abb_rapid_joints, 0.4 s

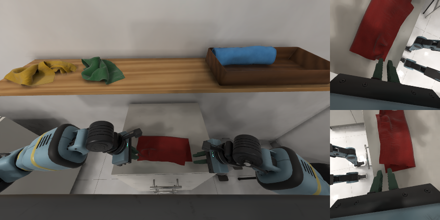R joints 42 50 -42 136 -123 73 -33, 345 -137 819, 15 51 -85, 98 1 18, 15. L joints 70 48 -67 132 60 -82 -4, 360 131 824, 7 -29 -95, -98 -19 -2, 13. Torso joints 418. Base. Head 0 49. Camera 185 0 1323, 66 0 -75, 0 -100 0
T_ROB_R: MoveAbsJ [42.0,50.3,-41.6,135.8,-123.3,73.1,-32.9], vmax, fine, tool0;
T_ROB_R: g_MoveTo 15.2;
T_ROB_L: MoveAbsJ [70.2,47.7,-66.5,131.5,60.4,-82.1,-4.3], vmax, fine, tool0;
T_ROB_L: g_MoveTo 12.8;
Set_torso [418.4];
Set_base [0.0,0.0,0.0];
Set_head [0.1,48.8];

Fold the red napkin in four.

T_ROB_R: MoveAbsJ [49.8,36.3,-50.3,128.1,-126.5,87.7,-24.7], vmax, fine, tool0;
T_ROB_R: g_MoveTo 0.2;
T_ROB_L: MoveAbsJ [72.9,41.7,-70.2,120.5,68.7,-87.3,-16.1], vmax, fine, tool0;
T_ROB_L: g_MoveTo 0.0;
Set_base [-0.2,0.0,0.0];
Set_head [0.1,48.7];
